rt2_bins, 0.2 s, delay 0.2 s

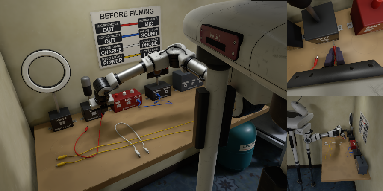R 609 525 58, 48 20 -85, 39 -92 0, 9. Base. Camera -315 352 583, 90 -5 -44, -9 -99 -7

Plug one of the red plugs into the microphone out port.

0 127 138 125 126 131 128 255 128 128 128
